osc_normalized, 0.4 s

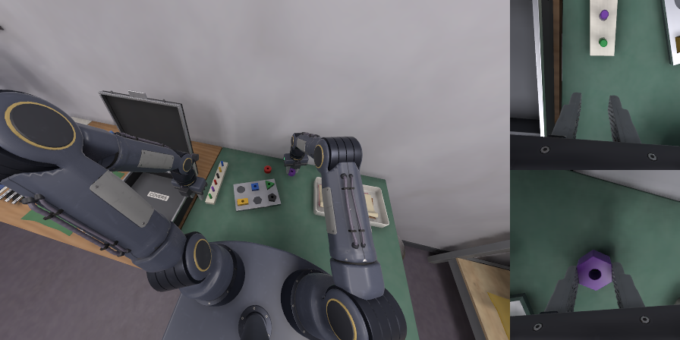R 603 -47 832, 0 0 -100, 31 -95 0, 37. L 299 325 947, 0 0 -100, -1 -100 0, 30. Base. Head 14 54. Camera 44 19 1577, 56 14 -81, 24 -97 0

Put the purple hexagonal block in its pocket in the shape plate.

[-0.120, 0.083, 0.211, 0.012, 0.003, -0.068, 1.00, 0.000, 0.000, 0.000, 0.000, 0.000, 0.000, 0.45, 0.000, 0.000, 0.000, 0.000, 0.000]
